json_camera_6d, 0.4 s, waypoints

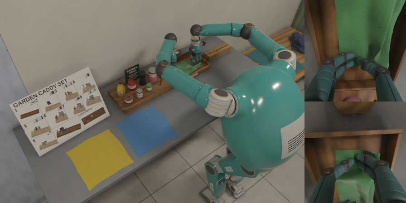R 273 -258 1878, 4 71 70, 59 55 -59, 3, tips 0 -11 145, 12 10 146, -12 10 147. L 118 -195 1821, 5 70 71, 57 56 -60, 4, tips 0 11 146, 12 -10 146, -12 -10 146. Base. Camera 2074, 0 -67 -74
{"right": {"position": [0.273, -0.258, 1.878], "rotation": [0.807, -0.440, 0.393, 0.588, 0.551, -0.592], "gripper": 0.003, "thumb": [0.000, -0.011, 0.145], "index": [0.012, 0.010, 0.146], "middle": [-0.012, 0.010, 0.147]}, "left": {"position": [0.118, -0.195, 1.821], "rotation": [0.818, -0.435, 0.377, 0.574, 0.561, -0.597], "gripper": 0.004, "thumb": [0.000, 0.011, 0.146], "index": [0.012, -0.010, 0.146], "middle": [-0.012, -0.010, 0.146]}, "base": [0.000, 0.000, 0.000]}

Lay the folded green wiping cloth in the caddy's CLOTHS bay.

{"right": {"position": [0.273, -0.258, 1.878], "rotation": [0.807, -0.440, 0.393, 0.588, 0.551, -0.592], "gripper": 0.005, "thumb": [0.000, -0.012, 0.146], "index": [0.012, 0.010, 0.146], "middle": [-0.012, 0.010, 0.146]}, "left": {"position": [0.120, -0.192, 1.819], "rotation": [0.818, -0.435, 0.377, 0.574, 0.560, -0.597], "gripper": 0.005, "thumb": [0.000, 0.011, 0.146], "index": [0.012, -0.010, 0.147], "middle": [-0.012, -0.011, 0.147]}, "base": [0.000, 0.000, 0.000]}
